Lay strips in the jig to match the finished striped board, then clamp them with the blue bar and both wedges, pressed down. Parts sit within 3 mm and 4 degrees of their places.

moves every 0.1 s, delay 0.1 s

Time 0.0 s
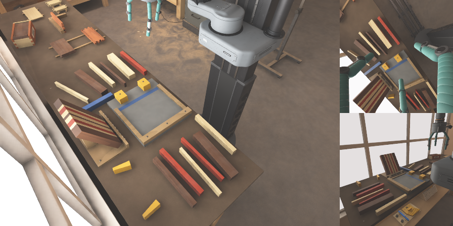C551 R472636487484598509570504572128e528538508

hold
B500500502
B500498507
B500496515
B500494523
B500493530
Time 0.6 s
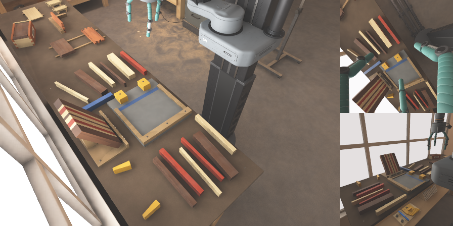C551 R471636485484598509568504573128e527538508

B500491537
B499489544
B498486551
B498485556
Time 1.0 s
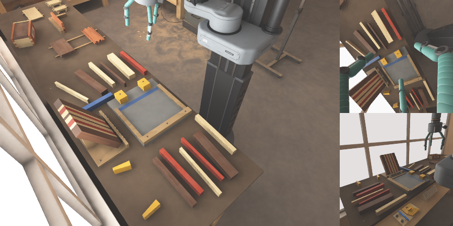C551 R470636477483598507560504580128e524538506

B498483562
B496482567
B494480571
B493479575
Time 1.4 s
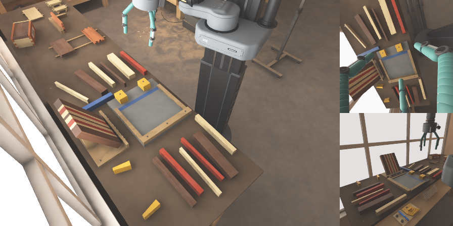C551 R471636465482598504545504589128e518538502

B492478579
B490477581
B488477583
B486478585
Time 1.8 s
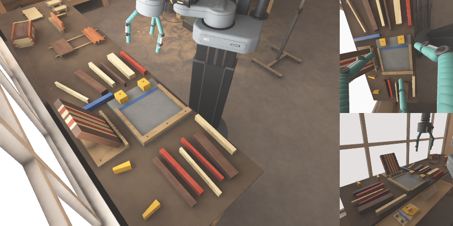C551 R476636452482598500523504597128e513538499

B485478585
B484479584
B482481585
B482483582
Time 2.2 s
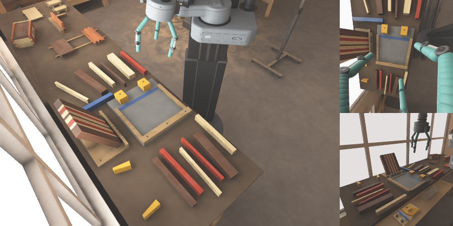C551 R487636440483598495494504600128e510538496

B482484580
B482486577
B482488574
B483490570
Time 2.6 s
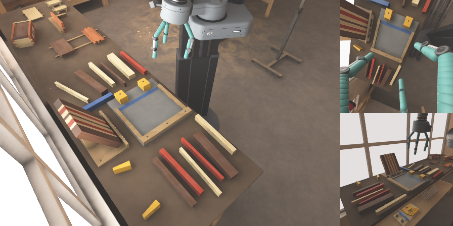C551 R500636436484598491474504596128e510538495

B484491565
B485493560
B486495555
B488496549
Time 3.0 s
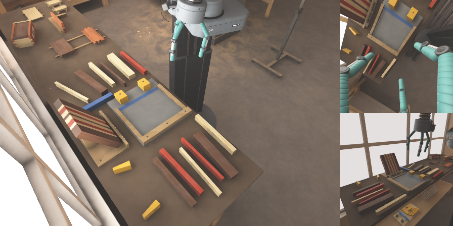C551 R513636435486598488455504589128e512538495

B490497542
B492498535
B493498527
B495499520
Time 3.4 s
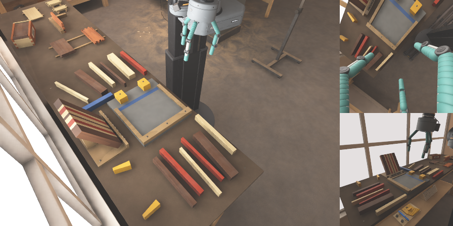C551 R524636436488598486443504582128e514538496

B497500513
B499500506
hold
hold
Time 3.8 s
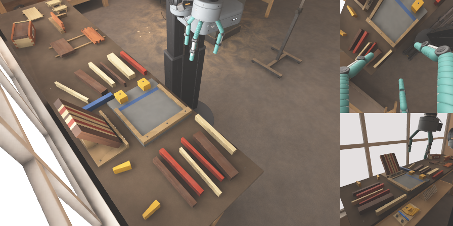C551 R527636437488598486440504580128e515538496

hold
hold
hold
hold
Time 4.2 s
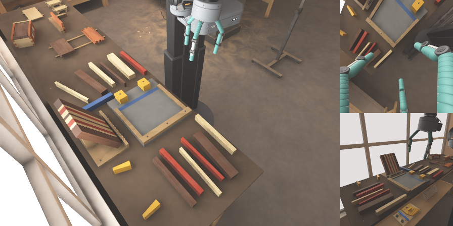C551 R527636437489598486440504580128e515538496

hold
R500500499
R499500497499502500500
R499501493498504500500
R498501489497506500500
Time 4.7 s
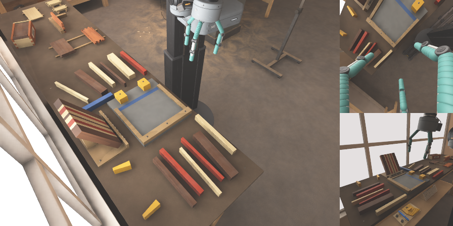C551 R527636436488598486441505581128e515538496

R497502485496508500500
R497502482495510499500
R496502479494512499500
R496502475493514499500
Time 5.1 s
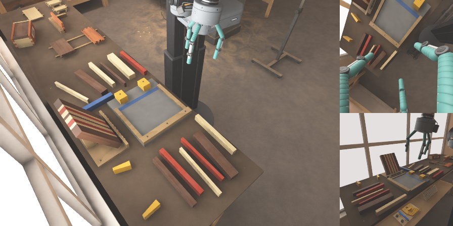C551 R526637430487598482451510587128e516538493

R495503472493516498500
R495503469492517497500e510501484
R495503467490518497500e511500483
R496503465489519497500e510501482
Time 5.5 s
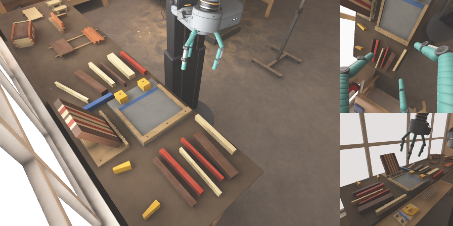C551 R524638419485596476473520594128e519539486

R496504464489521495500e509503480
R495504463488521493500e509504479
R496504462487522492500e509504479
R497504461487522491500e509504478
